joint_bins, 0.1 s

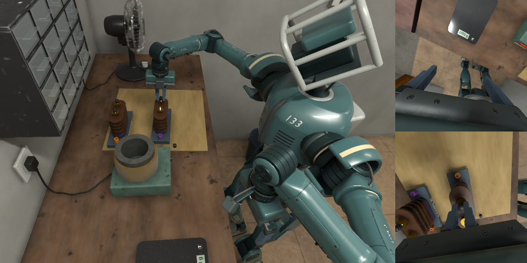R joints 83 74 -73 107 -90 100 138, 415 -378 1061, 2 -1 -100, -96 26 -2, 14. L joints 109 63 -76 123 -65 110 -114, 327 250 1178, 0 -1 -100, 0 -100 1, 110. Torso joints 445. Base. Camera 562 463 1747, -25 -64 -72, -95 30 6

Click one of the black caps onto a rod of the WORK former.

128 128 128 128 128 128 128 0 128 128 128 128 128 128 128 255 128 128 128 128
